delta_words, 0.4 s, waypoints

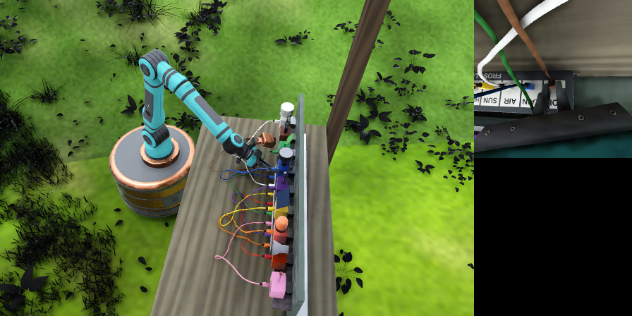R 180 1330 1035, 81 55 -22, 12 21 97, 13. Base. Camera 2198, 1 77 64, 100 -2 0

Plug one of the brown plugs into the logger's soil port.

R right 13 up 3 near 1 tipright 1 close 13
